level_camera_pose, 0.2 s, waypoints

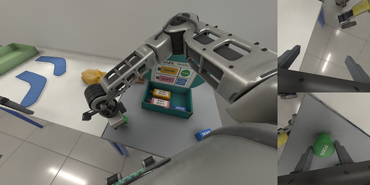R -76 431 192, 18 98 10, -49 0 87, 51. L -361 293 97, 19 98 8, -12 10 -99, 110. Base. Head -23 50. Camera 1275, 0 77 64, 100 0 0
R481608298518598510451500587051 L410573274519598508488510401110 B500500500 E500500

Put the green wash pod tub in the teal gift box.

R483600299518598510448500586049
